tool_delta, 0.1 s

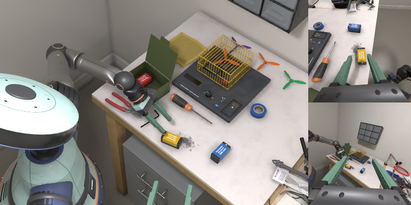R 45 1068 539, 22 11 97, 97 -15 -20, 80. L 35 1352 942, 62 72 -30, -44 0 -90, 48. Camera 1445, 0 79 61, 100 0 0

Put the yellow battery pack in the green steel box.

R500500500 L493503522500500500513
